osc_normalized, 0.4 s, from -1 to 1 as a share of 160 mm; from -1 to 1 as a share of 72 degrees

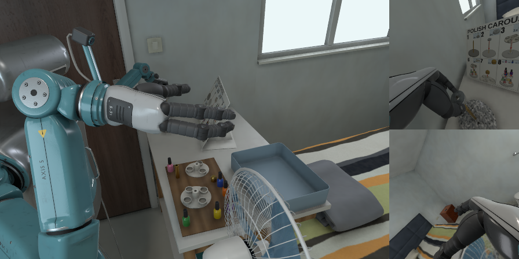R 520 -299 641, 86 48 -18, 48 -87 -6, 96, tips 15 -12 123, 21 106 124, 4 106 125. L 348 784 207, 21 -13 -97, -50 -87 1, 19, tips 15 -23 124, 15 -70 126, 7 -45 63. Base. Camera 507 -663 805, 0 87 -50, 100 -3 -5

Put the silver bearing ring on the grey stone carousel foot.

[0.000, 0.000, 0.000, 0.000, 0.000, 0.000, -1.00, 0.000, 0.000, 0.000, 0.000, 0.000, 0.000, 0.000, 0.000, 0.000, -0.001, 0.000, -0.059, -0.003, 0.000, 0.000, 0.91, 0.000, 0.000, 0.000, 0.000, 0.000, 0.000, 0.000, 0.000, 0.000, 0.000, 0.000, 0.000]
